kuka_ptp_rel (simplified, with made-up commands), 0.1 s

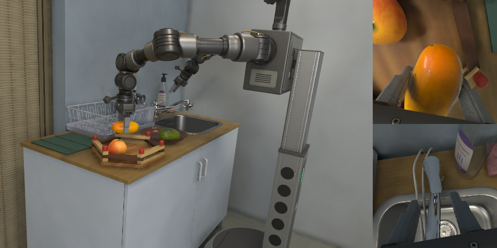R joints 96 24 -118 79 -43 -17 -42, 735 -207 1047, 59 6 -81, 11 -99 0, 45. L joints 88 52 -113 72 -67 6 -11, 545 508 956, 0 0 -100, 85 -53 0, 65. Torso joints 863. Base. Camera -288 1507 1311, 45 -86 -24, -87 -48 9

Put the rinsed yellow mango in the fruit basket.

L: PTP_REL {A1 -1.62, A2 -0.64, A3 -0.02, A4 -1.40, A5 1.39, A6 -0.01, A7 -0.47}
L: GRIP(63.1)
